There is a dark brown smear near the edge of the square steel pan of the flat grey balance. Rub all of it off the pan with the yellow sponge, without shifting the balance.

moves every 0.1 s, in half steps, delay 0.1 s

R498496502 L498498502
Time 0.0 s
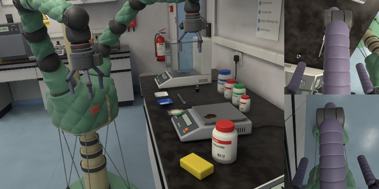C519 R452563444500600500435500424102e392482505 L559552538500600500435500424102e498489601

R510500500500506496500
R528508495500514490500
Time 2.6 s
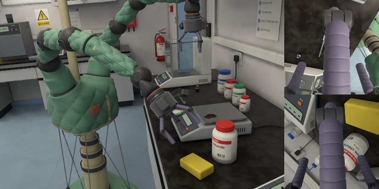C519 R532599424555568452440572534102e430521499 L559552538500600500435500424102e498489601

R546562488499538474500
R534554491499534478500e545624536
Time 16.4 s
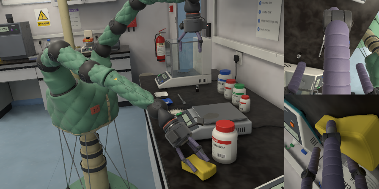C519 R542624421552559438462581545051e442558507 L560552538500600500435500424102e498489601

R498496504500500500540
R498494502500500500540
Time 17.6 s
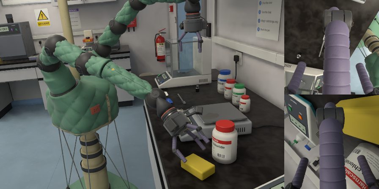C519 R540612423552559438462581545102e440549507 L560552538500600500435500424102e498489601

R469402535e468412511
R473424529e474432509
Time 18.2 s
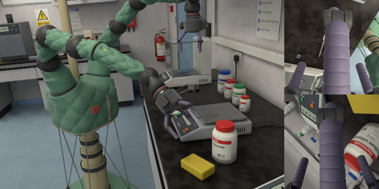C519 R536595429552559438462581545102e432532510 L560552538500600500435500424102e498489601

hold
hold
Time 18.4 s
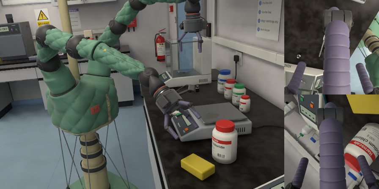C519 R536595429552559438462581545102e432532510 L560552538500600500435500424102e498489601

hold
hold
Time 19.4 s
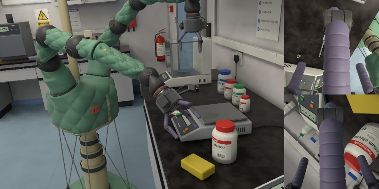C519 R536595429552559438462581545102e432531510 L560552538500600500435500424102e498489601

hold
hold
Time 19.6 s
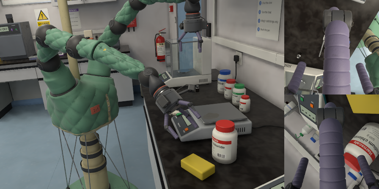C519 R536595429552559438462581545102e432531510 L560552538500600500435500424102e498489601

hold
hold
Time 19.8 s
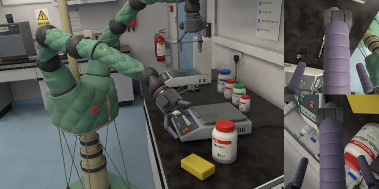C519 R536595429552559438462581545102e432531510 L560552538500600500435500424102e498489601

hold
hold
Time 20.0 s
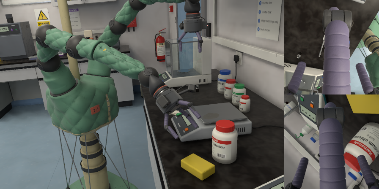C519 R536595429552559438462581545102e432531510 L560552538500600500435500424102e498489601

hold
hold
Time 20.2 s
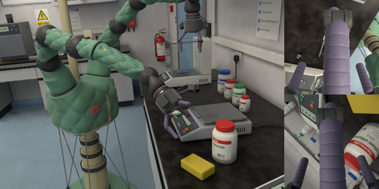C519 R535595429552559438462581545102e432531510 L560552538500600500435500424102e498489601

hold
hold
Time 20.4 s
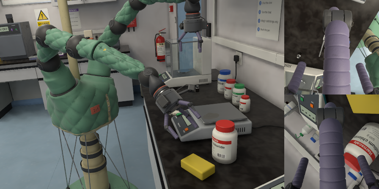C519 R536595429552559438462581545102e432531510 L560552538500600500435500424102e498489601

done
